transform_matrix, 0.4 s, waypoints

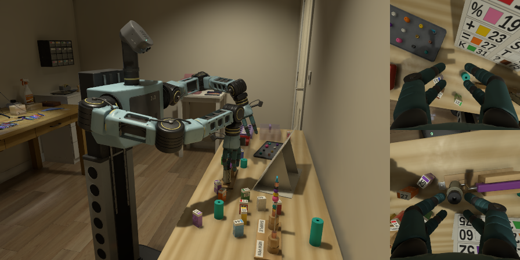R 445 119 96, 1 0 -100, -12 99 0, 33, tips 19 -24 131, 19 24 131, -19 24 131, -19 -24 131. L 442 387 171, 32 13 -94, 38 -93 0, 33, tips 19 25 131, 19 -25 131, -19 -25 131, -19 25 131. Base. Camera 826 -926 575, -45 85 -28, 89 46 -1
right matrix: -0.993 -0.121 0.006 0.445 -0.120 0.993 0.004 0.119 -0.006 0.003 -1.000 0.096; gripper: 0.033; thumb: 0.019 -0.024 0.131; index: 0.019 0.024 0.131; middle: -0.019 0.024 0.131; ring: -0.019 -0.024 0.131
left matrix: 0.869 0.378 0.321 0.442 0.354 -0.926 0.132 0.387 0.347 -0.001 -0.938 0.171; gripper: 0.033; thumb: 0.019 0.025 0.131; index: 0.019 -0.025 0.131; middle: -0.019 -0.025 0.131; ring: -0.019 0.025 0.131
base: 0.000 0.000 0.000

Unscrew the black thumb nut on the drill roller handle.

right matrix: -0.967 -0.255 0.001 0.445 -0.255 0.967 0.002 0.121 -0.002 0.001 -1.000 0.096; gripper: 0.005; thumb: 0.019 -0.019 0.131; index: 0.019 0.017 0.130; middle: -0.019 0.017 0.130; ring: -0.019 -0.017 0.130
left matrix: 0.869 0.378 0.321 0.442 0.354 -0.926 0.132 0.388 0.347 -0.001 -0.938 0.171; index: 0.019 -0.025 0.132; middle: -0.019 -0.025 0.132; ring: -0.019 0.025 0.132
